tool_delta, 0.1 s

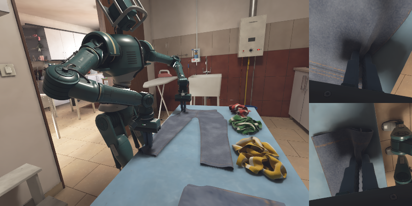R -53 354 620, 0 100 1, -92 -1 40, 7. L 187 354 1075, 0 100 1, -92 0 40, 7. Base. Camera 1172, -2 25 97, 100 8 0

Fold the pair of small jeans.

R501493485500500500498 L499494487500500500497
